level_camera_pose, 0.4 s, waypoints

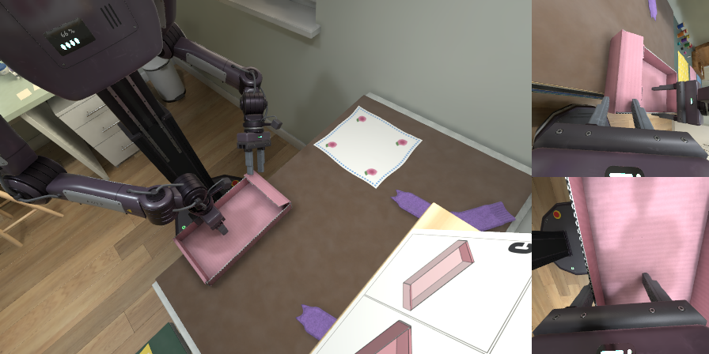R -258 710 292, 0 100 0, 68 0 -73, 77. L -126 665 447, -6 69 -72, -57 -62 -54, 39. Base. Camera 736, -12 84 53, 99 14 0
R436677323500600500568500427077 L468666362494569428443438446039 B500500500

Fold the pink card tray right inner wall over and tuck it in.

R435680323497600502569504427076 L467667360493585447435456438040
